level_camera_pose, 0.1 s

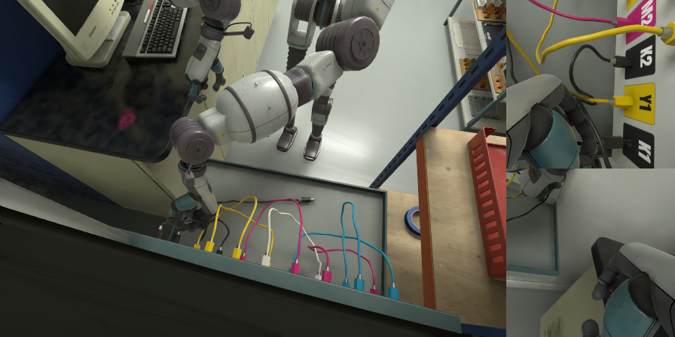R -180 578 574, -3 100 2, -69 0 -72, 17, tips 24 32 133, 25 85 135, 8 54 93. L -240 637 166, -69 50 -52, -62 -78 6, 0, tips 26 -48 133, 28 -65 136, 9 -56 78. Base. Camera 1539, -7 88 46, 100 7 0
R455645393497600502431500428017t500500500i500500500m500500500 L440659292431550448438422506000t500500500i500500500m500500500 B500500500

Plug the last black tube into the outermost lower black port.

R455645394 L440660291431550448438422506000t500488494i503514491
